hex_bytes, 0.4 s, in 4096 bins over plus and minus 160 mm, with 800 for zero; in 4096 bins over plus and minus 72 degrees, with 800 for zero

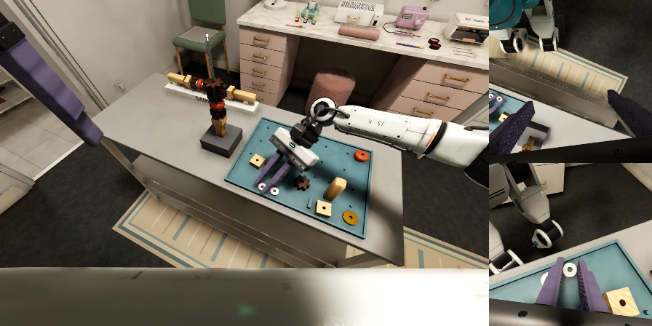R 54 486 255, -55 74 -38, -57 0 82, 23. L -269 174 159, 0 100 0, -99 0 -10, 128. Camera 1258, 0 82 57, 100 0 0

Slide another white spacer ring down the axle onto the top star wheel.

9A08646327D1805837FFF800800800800800800000
